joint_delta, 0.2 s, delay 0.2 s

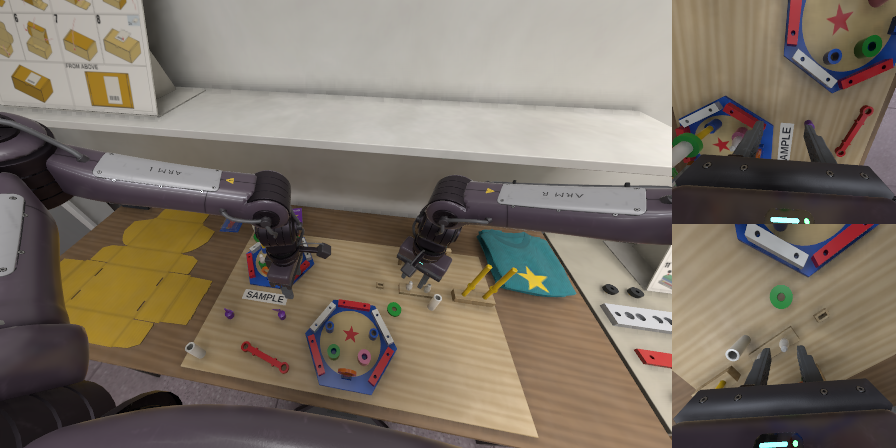R joints 106 32 -121 102 -66 9 8, 473 -145 78, 0 0 -100, 50 87 0, 37. L joints 111 42 -120 121 -69 5 75, 400 167 100, 0 0 -100, -100 0 0, 58. Torso joints 690. Base. Camera 135 13 621, 68 11 -73, 16 -99 0

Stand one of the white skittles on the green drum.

R496499499498502497499500 L499498501501500499502500 B500500500
